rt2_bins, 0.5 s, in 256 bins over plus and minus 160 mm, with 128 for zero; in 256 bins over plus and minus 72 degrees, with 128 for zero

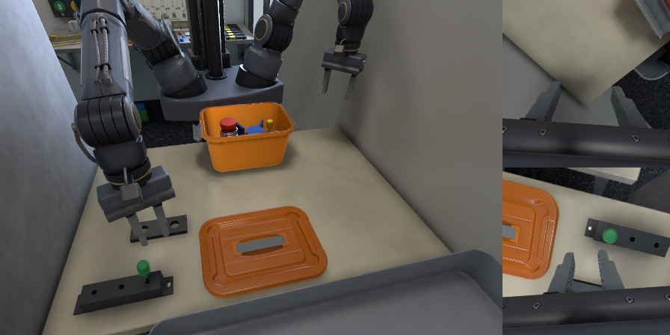R 681 -283 140, 19 5 -98, 22 -98 -1, 30. L 360 302 207, 0 0 -100, -81 -59 0, 65. Base. Camera 1025 -209 557, -72 25 -64, 32 95 1

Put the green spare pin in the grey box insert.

0 148 107 122 128 128 121 186 128 128 128 128 128 128 104 128 128 128
